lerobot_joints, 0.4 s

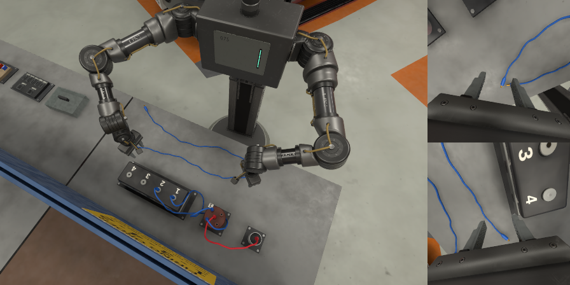R joints 91 42 -121 87 -60 2 55, 541 -378 130, 1 0 -100, 99 -16 1, 56. L joints 86 25 -110 102 -69 -9 117, 487 180 135, 2 -2 -100, -75 -66 0, 56. Torso joints 856. Base. Camera 799 178 1191, -37 -18 -91, -36 93 -4
{"right_j1.pos": 90.9, "right_j2.pos": 41.9, "right_j3.pos": -120.7, "right_j4.pos": 86.7, "right_j5.pos": -59.9, "right_j6.pos": 1.9, "right_j7.pos": 54.6, "right_grip.pos": 51, "left_j1.pos": 85.6, "left_j2.pos": 25.1, "left_j3.pos": -109.7, "left_j4.pos": 102.0, "left_j5.pos": -68.5, "left_j6.pos": -8.9, "left_j7.pos": 116.9, "left_grip.pos": 51, "t1.pos": 856.1, "forward.pos": 0.0, "left.pos": 0.0, "turn_left.pos": 0.0}

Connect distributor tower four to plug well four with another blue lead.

{"right_j1.pos": 87.9, "right_j2.pos": 41.4, "right_j3.pos": -124.6, "right_j4.pos": 87.8, "right_j5.pos": -65.2, "right_j6.pos": -15.9, "right_j7.pos": 37.1, "right_grip.pos": 51, "left_j1.pos": 87.1, "left_j2.pos": 11.3, "left_j3.pos": -123.0, "left_j4.pos": 92.6, "left_j5.pos": -72.7, "left_j6.pos": 4.8, "left_j7.pos": 119.1, "left_grip.pos": 51, "t1.pos": 858.3, "forward.pos": 0.1, "left.pos": 0.0, "turn_left.pos": 0.0}
